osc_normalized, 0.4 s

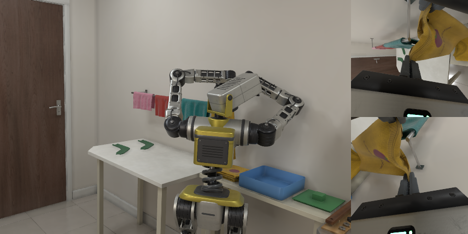R 501 -32 482, 70 40 -59, 46 38 80, 4. L 438 63 482, 70 40 -59, -47 -37 -80, 3. Base. Camera -1454 -164 649, 96 24 -16, 25 -97 4

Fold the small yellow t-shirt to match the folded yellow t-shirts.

[0.097, 0.068, -0.059, -0.051, 0.040, 0.289, 0.98, -0.029, -0.005, -0.059, -0.054, 0.036, 0.301, 1.00, 0.000, 0.000, 0.000]
